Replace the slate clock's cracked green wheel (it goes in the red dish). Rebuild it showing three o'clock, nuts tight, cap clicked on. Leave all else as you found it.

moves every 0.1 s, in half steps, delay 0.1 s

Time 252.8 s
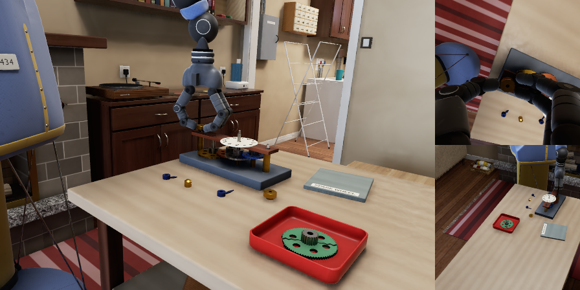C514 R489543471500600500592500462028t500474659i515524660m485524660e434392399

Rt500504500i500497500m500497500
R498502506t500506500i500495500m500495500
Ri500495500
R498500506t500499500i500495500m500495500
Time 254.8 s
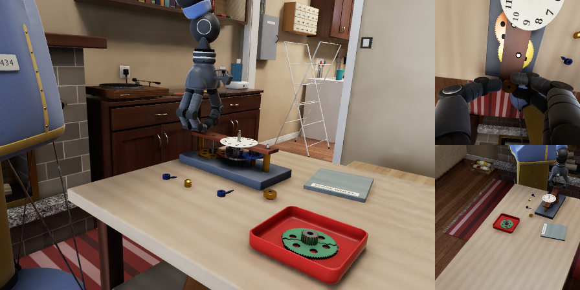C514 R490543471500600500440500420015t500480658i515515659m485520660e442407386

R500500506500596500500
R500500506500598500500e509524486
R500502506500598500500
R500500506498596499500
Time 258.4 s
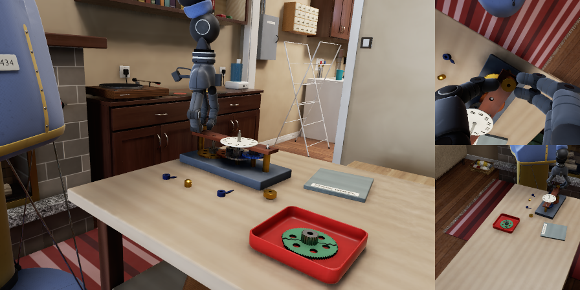C514 R490544471499600500516500599028t500474658i515525660m485524660e449425376

R499500502500406500500
R501500504501404498500e490472511
R501502503499404497500
R499500504498406499500
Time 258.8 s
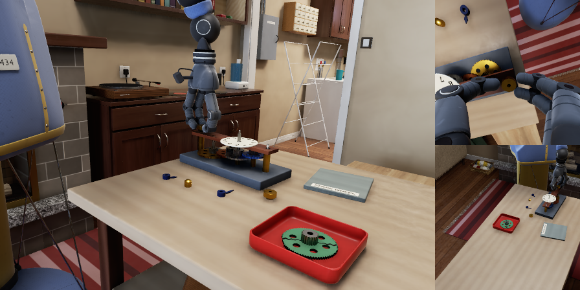C514 R490543471500600500445500584027t500475659i515525660m485524660e447419378

R499502504500406500500e489474513
R499500502500404500500
R499500504498404499500
R498502506498406499500e488472517
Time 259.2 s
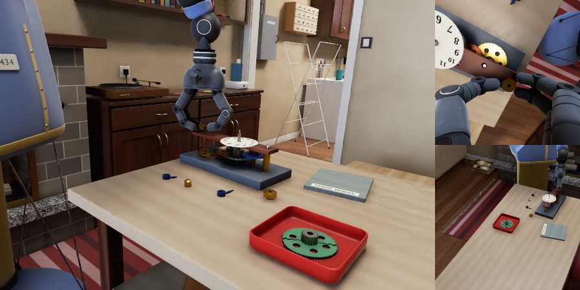C514 R490543471500600500403500525027t500475659i515525660m485524660e445413382

R499500504500406500500
R499500504500404500500e486472514
R499500504501404498500
R497500503501406498500e484470516
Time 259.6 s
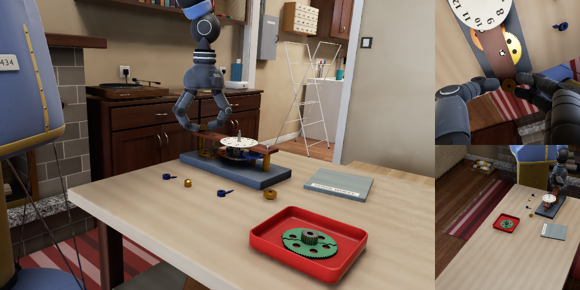C514 R490544472500600500412500453027t500475659i515525660m485524660e443408386

R497502503500406500500
R497500503498406499500
R497500503498404499500e484472520
R497500503500404500500
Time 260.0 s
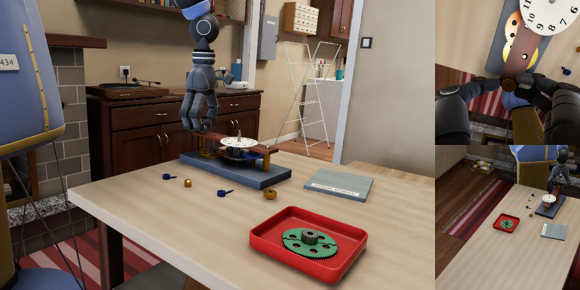C514 R490544472500600500466500406027t500475659i515525660m485524660e440402391

R497500503500406500500e484470522
R497500501500406500500
R497500501500404500500
R497502501500404500500e482472526
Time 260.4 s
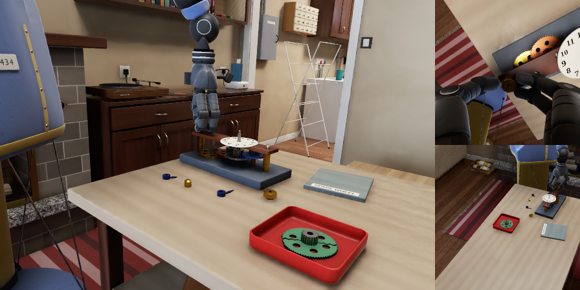C514 R489543472500600500538500408027t500475659i515525660m485524660e437396396

R498502499501406498500
R496500501501406498500
R497500501498414499500
R497502501498450499500
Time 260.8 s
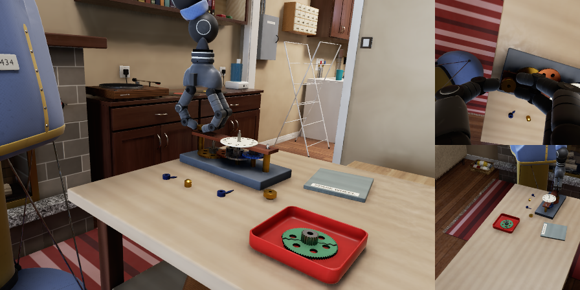C514 R489543472500600501590500456027t500475659i515525660m485524660e433390402

hold
R499500502500498500500
hold
hold
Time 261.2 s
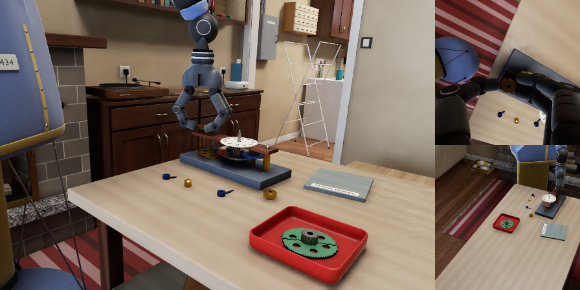C514 R489544472500600500595500470027t500475659i515525660m485524660e432389404

Rt500505500i500495500m500495500
hold
Rm500495500
Rt500498500i500495501m500500499
Ri500495500m500500499
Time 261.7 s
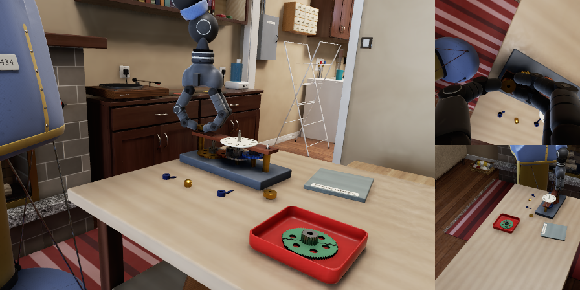C514 R489544472500600500595500470020t500478659i515520660m485521660e432389404

Ri500495500
Rt500502499i500499499m500498500
Rt500505498i500498498m500496499
Rt500507497i500496497m500494498
Rm500495498
R497500501500506500500i500496498
